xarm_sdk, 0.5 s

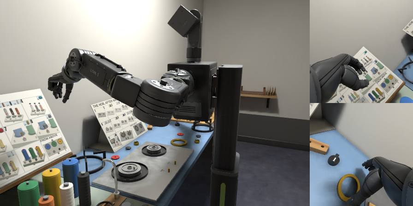R 412 -675 72, 1 0 -100, 99 -16 1, 81, tips 13 -14 101, 18 93 103, 3 93 103, -10 94 100, -24 91 83. L 440 379 400, 34 -9 -94, -91 24 -35, 22, tips 13 -22 104, 20 -56 105, 5 -56 105, -8 -34 55, -18 -33 50. Base. Camera -157 1015 555, 35 -91 -21, -93 -36 0
right.set_servo_cartesian([412.3, -675.4, 71.9, 179.2, -0.2, 80.7])
right.set_gripper_position(850)
right.move_thumb(12.6, -13.6, 101.3)
right.move_index(17.8, 92.9, 102.7)
right.move_middle(3.4, 93.3, 103.4)
right.move_ring(-10.5, 93.6, 100.2)
right.move_little(-24.1, 91.1, 83.2)
left.set_servo_cartesian([439.7, 379.0, 399.7, -159.6, 0.3, -104.9])
left.set_gripper_position(228)
left.move_thumb(12.6, -22.1, 104.4)
left.move_index(19.7, -56.4, 105.4)
left.move_middle(5.2, -56.3, 105.4)
left.move_ring(-8.5, -33.7, 55.0)
left.move_little(-18.1, -32.9, 49.6)
base.move(0.0, 0.0, 0.0)

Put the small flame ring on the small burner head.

right.set_servo_cartesian([413.5, -677.5, 56.5, 179.2, 0.3, 80.7])
right.move_thumb(12.4, -13.9, 101.5)
right.move_index(17.8, 92.4, 102.6)
right.move_middle(3.4, 93.1, 103.3)
right.move_ring(-10.5, 93.7, 100.3)
left.set_servo_cartesian([439.6, 378.9, 399.8, -159.6, 0.3, -104.9])
left.set_gripper_position(226)
left.move_thumb(12.8, -22.3, 104.4)
left.move_middle(5.5, -56.6, 104.7)
left.move_ring(-8.5, -33.6, 54.7)
left.move_little(-17.9, -32.9, 49.7)
base.move(0.0, 0.1, 0.0)
